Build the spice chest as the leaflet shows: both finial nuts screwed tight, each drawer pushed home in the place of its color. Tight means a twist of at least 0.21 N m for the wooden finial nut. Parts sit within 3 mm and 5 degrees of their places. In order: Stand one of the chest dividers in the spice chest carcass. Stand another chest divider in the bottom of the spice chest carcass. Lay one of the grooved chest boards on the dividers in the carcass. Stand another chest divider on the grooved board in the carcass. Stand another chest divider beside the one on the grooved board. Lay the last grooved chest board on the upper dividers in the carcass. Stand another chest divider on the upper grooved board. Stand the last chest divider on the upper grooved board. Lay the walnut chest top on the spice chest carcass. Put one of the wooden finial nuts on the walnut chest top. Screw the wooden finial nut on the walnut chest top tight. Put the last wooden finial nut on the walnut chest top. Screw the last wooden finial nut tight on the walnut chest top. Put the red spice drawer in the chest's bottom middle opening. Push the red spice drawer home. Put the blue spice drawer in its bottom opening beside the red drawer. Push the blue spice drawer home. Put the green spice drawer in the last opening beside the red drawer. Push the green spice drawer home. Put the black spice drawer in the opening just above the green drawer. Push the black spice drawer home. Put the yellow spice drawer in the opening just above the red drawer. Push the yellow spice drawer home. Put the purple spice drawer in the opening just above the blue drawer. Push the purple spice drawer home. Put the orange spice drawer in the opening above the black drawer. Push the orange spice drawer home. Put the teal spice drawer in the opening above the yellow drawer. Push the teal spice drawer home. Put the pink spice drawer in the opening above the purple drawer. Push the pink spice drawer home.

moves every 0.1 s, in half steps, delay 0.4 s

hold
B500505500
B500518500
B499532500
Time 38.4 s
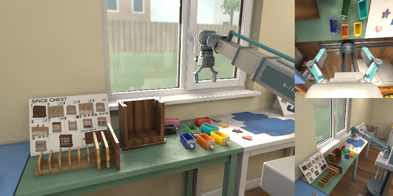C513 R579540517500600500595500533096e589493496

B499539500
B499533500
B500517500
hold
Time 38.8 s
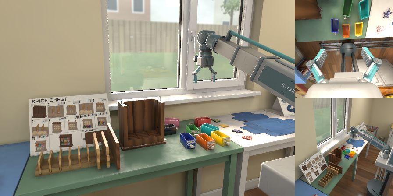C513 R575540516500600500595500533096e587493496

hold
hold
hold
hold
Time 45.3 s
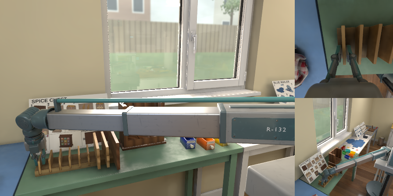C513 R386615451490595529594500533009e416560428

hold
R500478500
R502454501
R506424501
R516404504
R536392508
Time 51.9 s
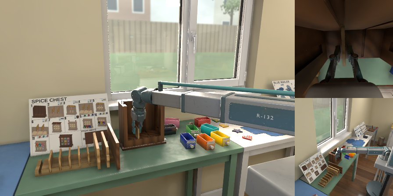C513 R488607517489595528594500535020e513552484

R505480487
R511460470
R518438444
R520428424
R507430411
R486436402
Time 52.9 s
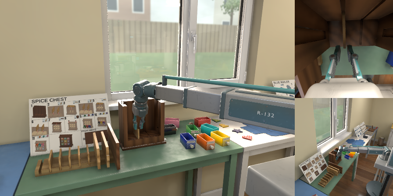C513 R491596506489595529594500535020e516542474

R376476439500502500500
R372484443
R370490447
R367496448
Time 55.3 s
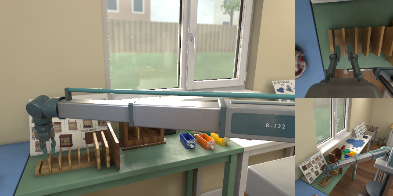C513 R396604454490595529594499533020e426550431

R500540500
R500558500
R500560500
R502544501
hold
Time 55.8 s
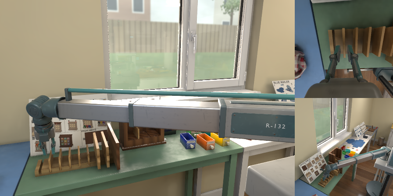C513 R396605454490595529594500533020e426550431

hold
R500502500500500500480
hold
hold
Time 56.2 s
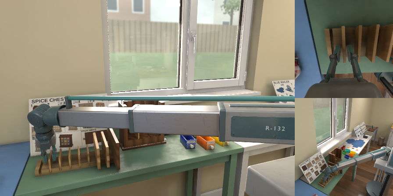C513 R396614454490595529594500533020e426558431

hold
hold
hold
hold
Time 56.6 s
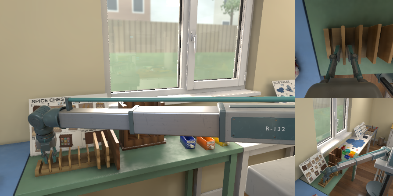C513 R396615454490595529594500533018e426559431

hold
R500478500
R502452501
R506422501
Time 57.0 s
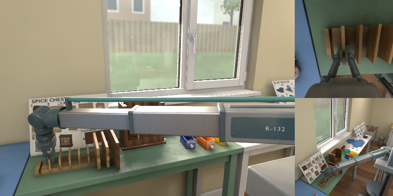C513 R396615454490595529594500533007e426559431

R515404506
R535396512
R560398518
R587408524
R608420528
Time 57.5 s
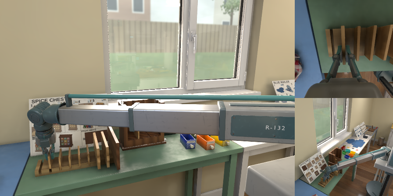C513 R396609454490595529594500533007e426554431

R622434531
R630446533
R634454533
R636462534498500499500
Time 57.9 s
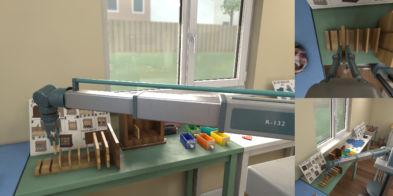C513 R404593457490595529594500533007e434539433

R636466534
R639472533498498499500
R638476535498498499500
R640480536498498499500
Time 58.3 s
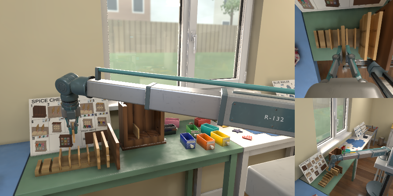C513 R424583462490595529594500533007e454531437

R638486539
R639494542498498499500
R637500545
R637506550
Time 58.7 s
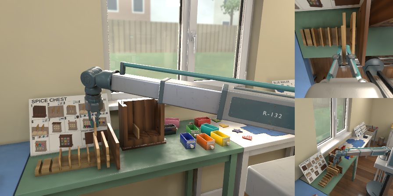C513 R447578467490595528594500534007e476526442

R633516557
R628526561
R619538570
R611546577
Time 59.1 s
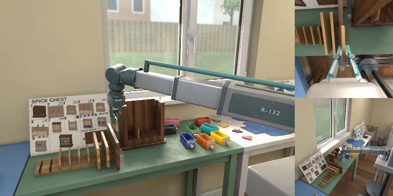C513 R469576474489596527594501535007e497525447

R597558586
R585566592
R562574601
R542576608
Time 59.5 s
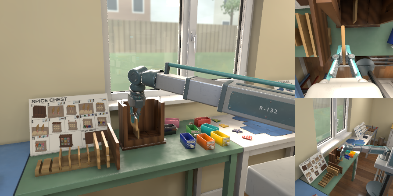C513 R490580484489596527593501536007e517528454

R518570607
R499558599
R489544580
R484530564
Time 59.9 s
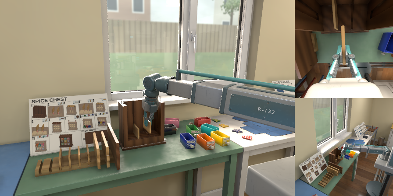C513 R505590498489596527594501535007e530537467

R487518541
R492510523
hold
R498500504
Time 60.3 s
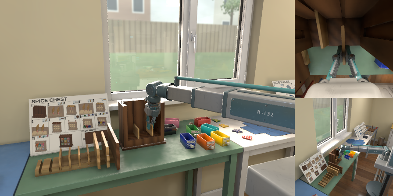C513 R506600515489596527593500535007e530546482

hold
hold
hold
R498502504
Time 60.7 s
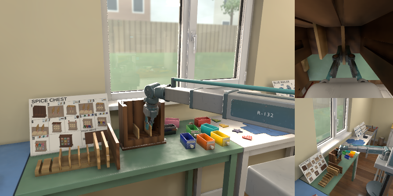C513 R505603520490596527594500535007e528548487

R495504509
R494504511
R495502509
R497502505
R496502503
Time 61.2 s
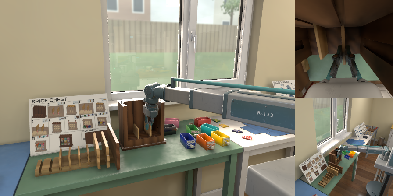C513 R504603520490596527594500535007e528548487

R499502502
R501502503
R499502506
R498504508
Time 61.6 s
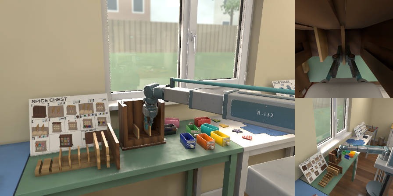C513 R504603522490596527594500535007e527548488

R497506505502500501500
R498510504
R499514502
R499516502503500499500
hold
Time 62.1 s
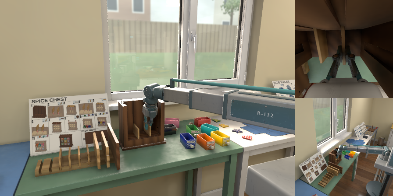C513 R503604523490596527594500535007e527549489

hold
R500506500500500500500
hold
hold
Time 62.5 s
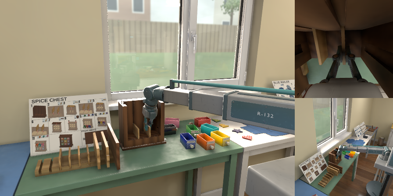C513 R503605523489595528594500535007e527550488

hold
R500506500500500500513
hold
hold
R500502500
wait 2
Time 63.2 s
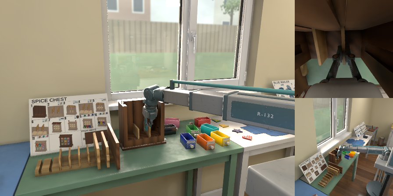C513 R503605523489595529594500535007e527551488

hold
hold
R506480485
R510460469
R510436447499492497500
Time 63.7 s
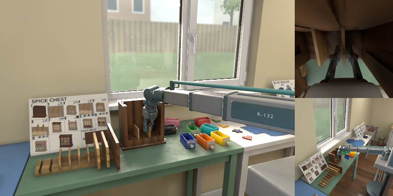C513 R503606523489595529594500535020e527551488

R504426432499478493500
R489432422501456485500
R474446421501434478500
R462460426500418475500
R454468433501410473500
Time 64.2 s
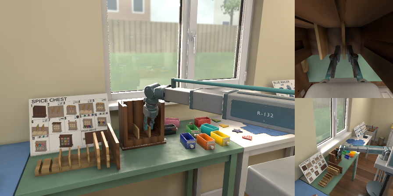C513 R504601519489595529593500536020e528547484

R449472439500408475500
R445474441500408475500
R440476446497406476500
R439476449497406476500
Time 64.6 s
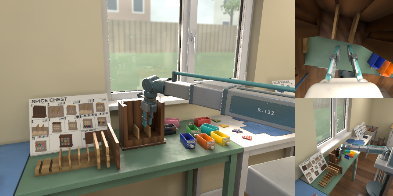C513 R501591506490596526577491563020e525538475

R434478454498406478500
R433480455497406480500
R431482459497406480500
R430484461496406482500
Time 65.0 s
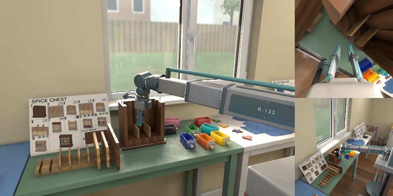C513 R493587496492597521534483592020e517534469

R427486463495406484500
R426488465496404486500
R424492469496404486500
R423496470496404486500
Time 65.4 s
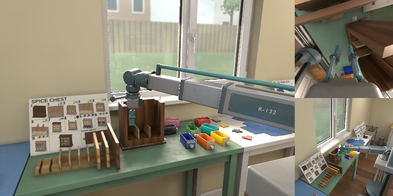C513 R482583489494599516481483597020e506530466

R422502472495404488500
R422508472494404490500
R423516475493404492500
R424524478493404492500
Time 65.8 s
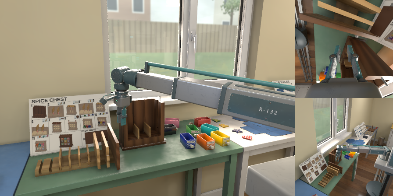C513 R470581483495599511433489573020e494528464

R424536478493406492500
R424548478492410494500
R437558482493428496500
R451558485495450497500
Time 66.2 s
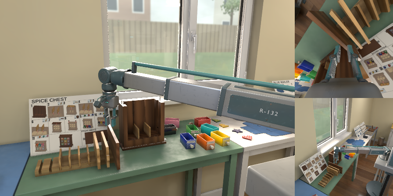C513 R458582479497600506404496528020e481528463

R471546491498472499500
R485528494
R494512499
hold
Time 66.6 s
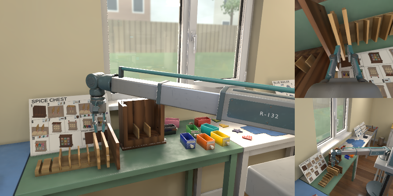C513 R445589475500600501402500478020e468534463

hold
hold
hold
R500514500
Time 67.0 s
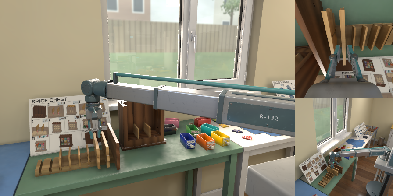C513 R442595474500600500406500467020e464539463

R500530500
R501548503
R501556503
R501554503
R499548502
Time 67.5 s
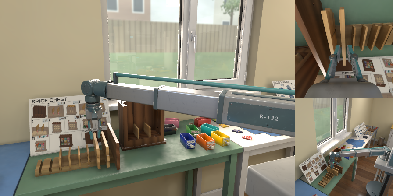C513 R442596474500600500406500467020e464540463

R500532500
hold
R500504500
R500502500499500502480
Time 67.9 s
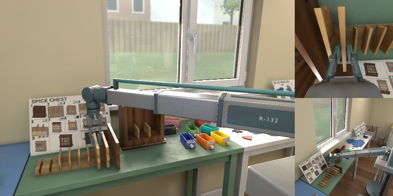C513 R442604475500600500406500467020e464547463

hold
hold
hold
hold
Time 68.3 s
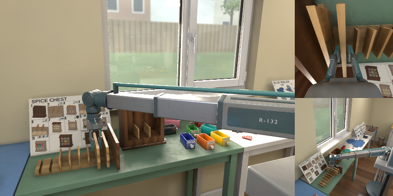C513 R442608475500600500406500467020e464550463

hold
hold
hold
R500476500
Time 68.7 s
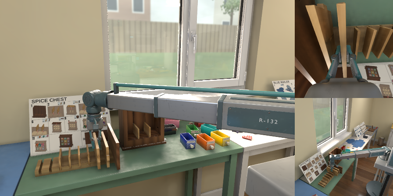C513 R442608475499600500406499467012e464550463

R500450500
R503422499499502502500
R505402498497506505500
R511386497494520515500
R517370493491534529500
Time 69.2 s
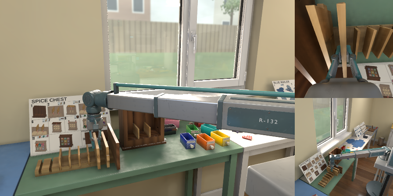C513 R442608475499600500406499467012e464550463

R530364491493548544500
R540362489493558555500
R553366494497564562500
R564370500500568564500
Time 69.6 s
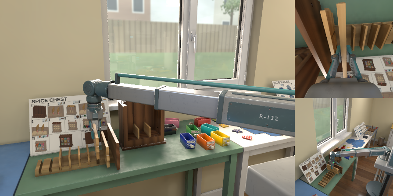C513 R442593474496600499405496470012e466538464

R578380507506568565500
R591392517514570564500
R606410531521570563500
R615426543527570560500
